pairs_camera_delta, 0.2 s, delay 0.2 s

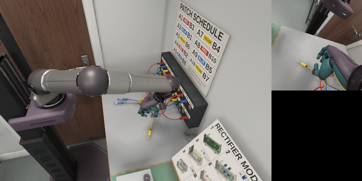R 70 139 877, 14 77 62, -97 -3 26, 7, tips 17 31 106, 18 63 108, 7 43 74, -10 40 66, -22 40 59. Base. Camera 836, -1 -73 -69

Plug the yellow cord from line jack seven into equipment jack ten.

position x=+4 y=+55 z=+39 rotation rx=+1.1 ry=+3.9 rz=+3.2 grip=+1 thumb thumb_x=-1 thumb_y=+0 thumb_z=+0 index index_x=+0 index_y=+0 index_z=+0 middle middle_x=+0 middle_y=+0 middle_z=+0 ring ring_x=+0 ring_y=+0 ring_z=+0 little little_x=+0 little_y=+0 little_z=+0 | base forward=+0 left=+0 turn_left=+0.0
